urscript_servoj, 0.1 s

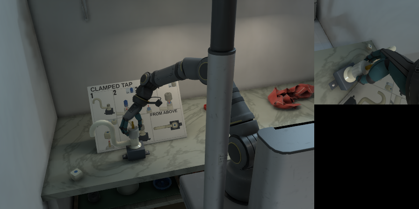R joints -10 37 25 83 25 59 -93, 426 314 129, 1 -1 -100, -35 94 -1, 45, tips 13 10 104, 20 68 105, 5 68 106. Torso joints 514. Base. Camera -541 378 742, 87 -16 -46, -20 -98 -6
servoj([-0.1791, 0.6399, 0.4350, 1.4487, 0.4361, 1.0222, -1.6209])
rq_move(111)
set_thumb([0.013, 0.010, 0.104])
set_index([0.020, 0.068, 0.105])
set_middle([0.005, 0.068, 0.106])
set_torso([0.514])
set_base([0.000, 0.000, 0.0000])

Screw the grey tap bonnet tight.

servoj([-0.1774, 0.6778, 0.4439, 1.3958, 0.4198, 1.0881, -1.6674])
rq_move(129)
set_thumb([0.013, 0.009, 0.104])
set_index([0.020, 0.063, 0.105])
set_middle([0.005, 0.062, 0.106])
set_base([0.000, 0.000, -0.0001])
